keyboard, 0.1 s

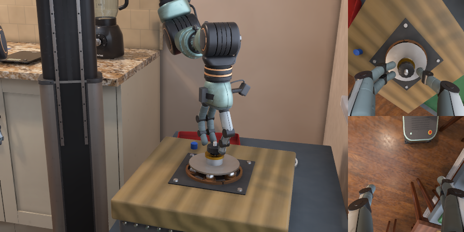R -444 355 865, 0 100 0, 99 0 17, 126, tips 0 -75 146, 12 74 147, -12 74 147. L 97 386 929, 0 100 1, 41 0 -91, 43, tips 0 30 145, 12 -29 147, -12 -29 147. Base. Camera 561, 0 33 94, 100 -1 0

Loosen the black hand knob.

L> f2 x1
